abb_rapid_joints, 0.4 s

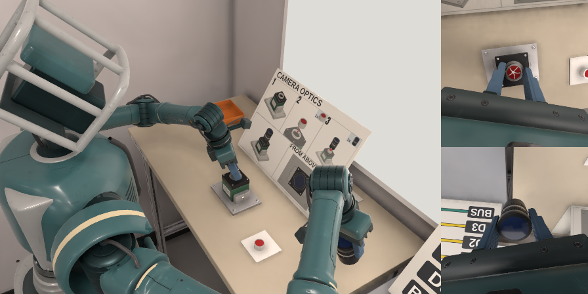R joints 95 64 -84 107 -100 88 -154, 499 -325 179, 33 -6 -94, -26 95 -15, 49. L joints 64 30 -63 113 -123 99 51, 464 76 97, 32 -11 -94, -33 -94 0, 32. Torso joints 383. Base. Camera 17 -680 854, 37 70 -60, 88 -48 -2
T_ROB_R: MoveAbsJ [95.4,64.3,-84.4,107.0,-100.3,87.7,-154.1], vmax, fine, tool0;
T_ROB_R: g_MoveTo 48.8;
T_ROB_L: MoveAbsJ [63.7,29.7,-62.5,112.9,-123.3,98.6,50.9], vmax, fine, tool0;
T_ROB_L: g_MoveTo 31.6;
Set_torso [382.7];
Set_base [0.0,0.0,0.0];

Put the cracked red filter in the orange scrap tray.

T_ROB_R: MoveAbsJ [95.5,64.3,-84.4,107.1,-100.3,87.7,-154.0], vmax, fine, tool0;
T_ROB_R: g_MoveTo 38.2;
T_ROB_L: MoveAbsJ [64.2,29.8,-62.1,113.0,-122.7,99.1,50.8], vmax, fine, tool0;
T_ROB_L: g_MoveTo 20.9;
Set_base [-0.1,0.0,0.0];
